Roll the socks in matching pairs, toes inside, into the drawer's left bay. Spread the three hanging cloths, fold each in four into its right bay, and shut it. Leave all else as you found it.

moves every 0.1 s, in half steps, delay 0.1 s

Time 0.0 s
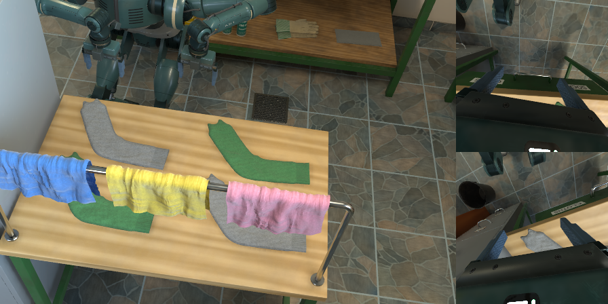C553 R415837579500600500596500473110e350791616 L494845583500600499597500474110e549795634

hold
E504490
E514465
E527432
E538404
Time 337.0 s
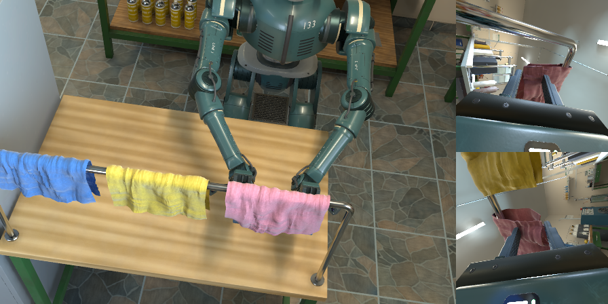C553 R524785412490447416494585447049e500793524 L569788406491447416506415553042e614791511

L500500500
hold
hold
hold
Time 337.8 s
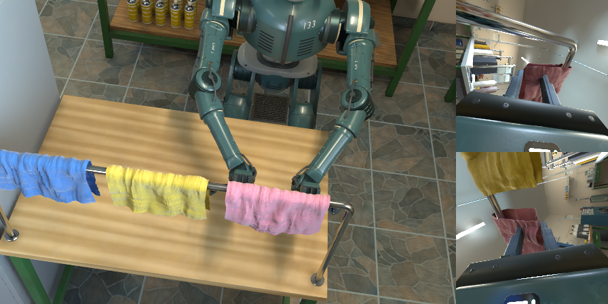C553 R524785412490447416494585447035e500793524 L569788406491447416506415553035e614791511

R500500500500500500493 L500500498500500500492
hold
hold
L500498500
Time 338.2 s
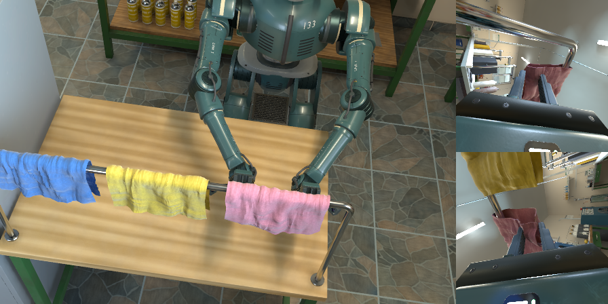C553 R524785412490447416494585447028e500793524 L569788406491447416506415553027e613791511

R500500500500500500493 L500498500500500500493
hold
hold
hold
R500500500500500500493 L500500500500500500493
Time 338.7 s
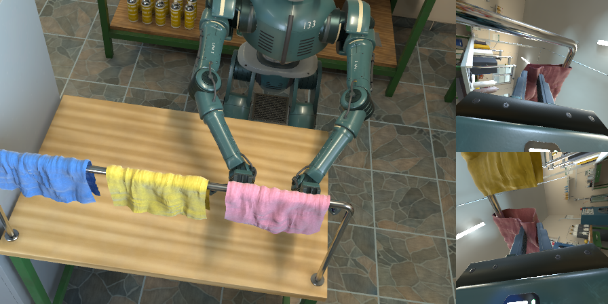C553 R524785412490447416494585447021e500793524 L569788406491447416506415553020e613791511

hold
R500498500 L500500498
hold
hold
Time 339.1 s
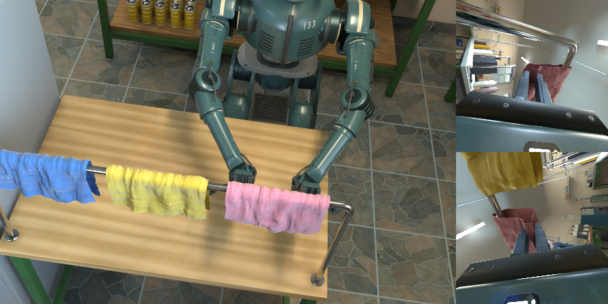C553 R524785412490447416494585447014e500793524 L569788406491447416506415553014e613791511

hold
R500500500500500500494 L498500500500500500495
L500498500
hold
hold
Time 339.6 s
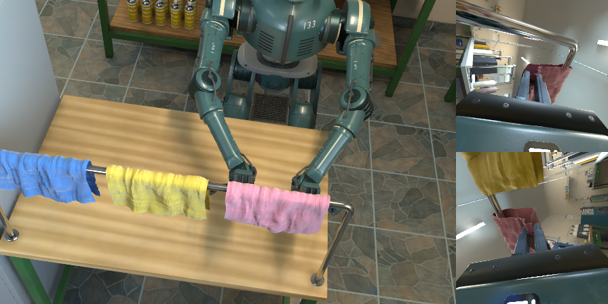C553 R524785412490447416494585448010e500793524 L569788406491447416506415553011e613791511

L500500500500500500497
R500500500500500500495 L500500500500500500490
hold
hold
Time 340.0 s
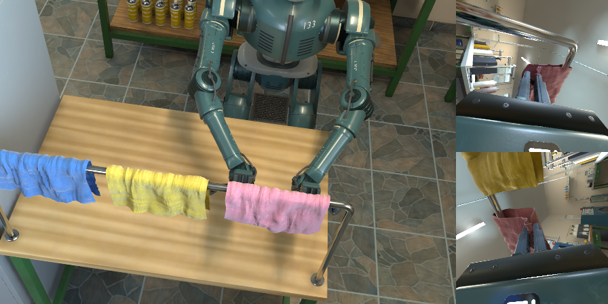C553 R524785412490447416494585448008e500793524 L569787406491447416506415553009e613791511

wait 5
R500500502 L500498502
R501500508502500500500e488488499 L501498508502500500500
R502498514504500500500 L502498516504500500500
R502498520506500499500 L502498522506500499500
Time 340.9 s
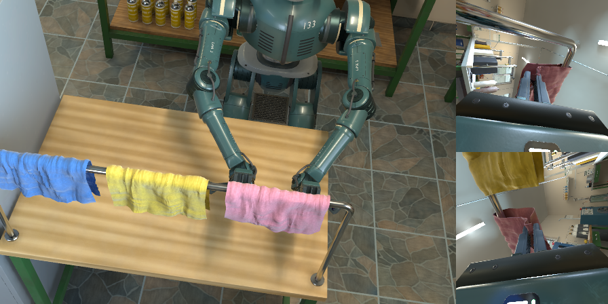C553 R524785413490448415494585448008e499792524 L569787407491448415506415552009e615790511

R503500524506500499500 L503500524508500499500
R503500524506500499500 L503496526508500497500
R503500524508500499500 L503496528506500497500
R503500526508500499500 L503496528506500499500e530474499
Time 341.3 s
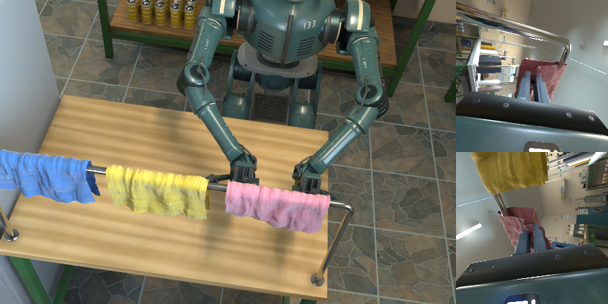C553 R524785418490452413494588452008e491788525 L570787412490453412505412547009e623785510

R503498526506500499500 L503500526508500499500
R502500522506500499500 L503498524506500499500
R504500516 L504500518504500500500
R501500510504500500500 L501498510
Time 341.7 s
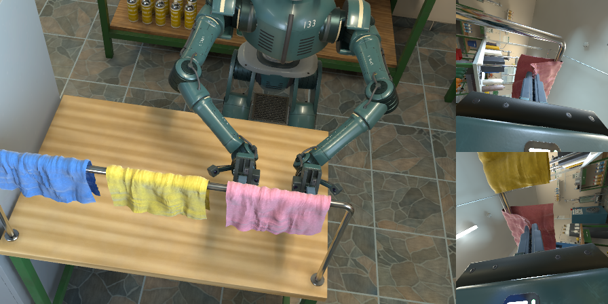C553 R525785423490457410495590457002e485786527 L570786417490457410505410543002e629781510

R501500506 L500498504502502500500
R500500502
hold
L500502500
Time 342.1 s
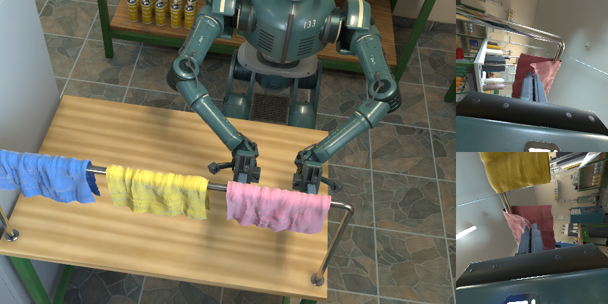C553 R525785424490458410495591458002e484785527 L571786418489458410505409542002e631780510

hold
hold
hold
hold
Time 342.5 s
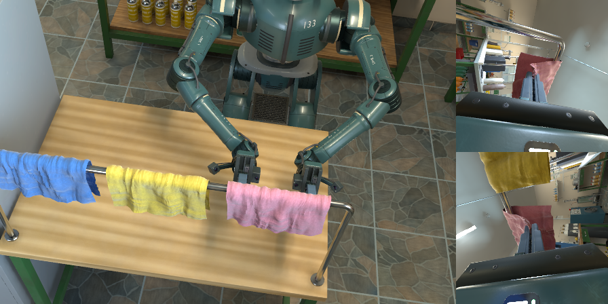C553 R525785424490458410495591458002e484785527 L571786418489458410505409542002e631780510

hold
hold
hold
hold
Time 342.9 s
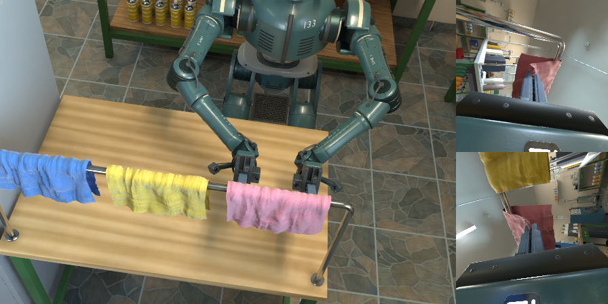C553 R525785424490458410495591458002e484785527 L571786418489458410505409542002e631780510

hold
hold
hold
hold
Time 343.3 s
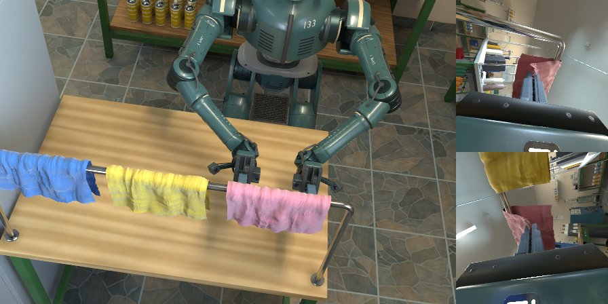C553 R525785424490458410495591458002e484785527 L571786418489458410505409542002e631780510

hold
hold
hold
hold
R501498506502500500500 L501498506502500500500
